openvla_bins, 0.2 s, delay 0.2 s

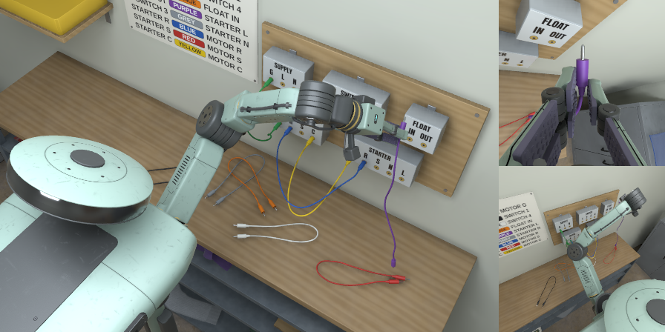R 313 -68 1195, 77 21 60, 60 4 -80, 11. Base. Camera 1410, -1 -64 -77

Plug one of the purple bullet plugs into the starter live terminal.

128 128 128 128 128 128 0 128 128 128
